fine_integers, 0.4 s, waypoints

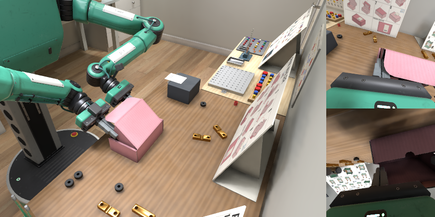R 595 -80 86, 90 0 -44, 2 100 5, 1. L 590 70 87, 90 5 -43, 7 -100 5, 1. Base. Camera 992 -473 632, -38 68 -63, 86 50 2
59524,-8015,8613,530,20269,339,103,59033,6954,8698,-26566,-1338,-16711,102,0,0,0

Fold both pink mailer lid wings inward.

59535,-8030,8552,560,20346,332,0,59031,6967,8702,-26556,-1345,-16707,1302,0,0,-1
